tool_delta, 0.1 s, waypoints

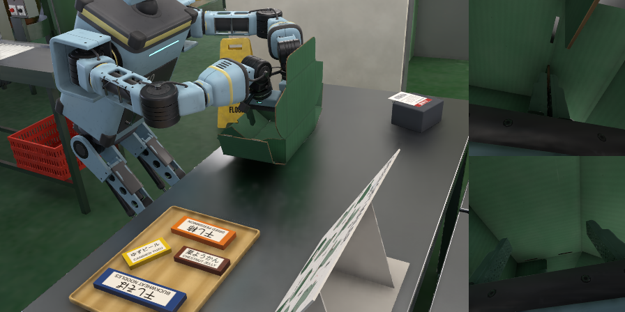R 55 647 1383, 15 95 27, -88 0 47, 104. L 148 660 1482, 6 100 -3, 47 0 88, 3. Base. Camera 710, -4 48 88, 100 8 0

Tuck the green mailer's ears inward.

R526510461499508500500 L500501508500503500498 B500500500
